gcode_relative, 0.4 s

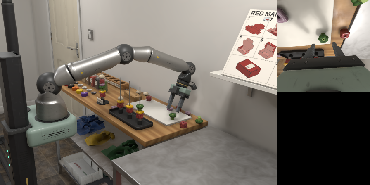R 612 -239 957, -43 0 -90, 1 -100 0, 60. Base. Camera -403 -1340 1532, 55 77 -31, 81 -58 0

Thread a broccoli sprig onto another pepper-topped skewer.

G91 G1 X0.0 Y0.0 Z-16.0
